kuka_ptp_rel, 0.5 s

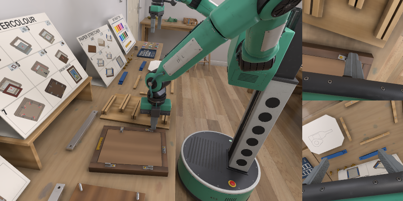R joints 114 14 -91 83 -68 98 -110, 578 9 1109, 0 0 -100, 0 100 0, 110. L joints -16 129 -23 119 113 -39 124, 396 524 841, 0 0 -100, -95 -32 0, 0. Torso joints 544. Base. Camera 253 1063 1316, 24 -81 -54, -94 -33 7

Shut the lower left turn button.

R: PTP_REL {A1 -0.07, A2 0.01, A3 -0.04, A4 0.01, A5 -0.05, A6 -0.06, A7 -0.01}
L: PTP_REL {A1 -0.25, A2 -2.07, A3 0.56, A4 -4.19, A5 1.43, A6 -2.40, A7 -3.83}
